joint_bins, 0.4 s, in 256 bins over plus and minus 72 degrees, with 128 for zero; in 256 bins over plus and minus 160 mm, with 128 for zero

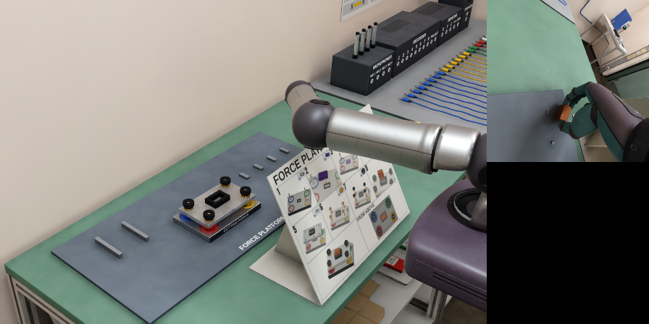R joints -9 93 -73 61 49 80 90, 535 -265 38, -6 14 -99, -71 -70 -5, 30, tips 15 24 124, 23 70 125, 7 70 125, -10 40 61, -21 39 55. Torso joints 772. Base. Camera -165 1018 951, 53 -66 -53, -78 -62 1

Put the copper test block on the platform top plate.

125 121 126 133 125 129 123 42 128 128 128 128 128 128 128 128 128 128 128 126 128 129 127 128 128 128 128
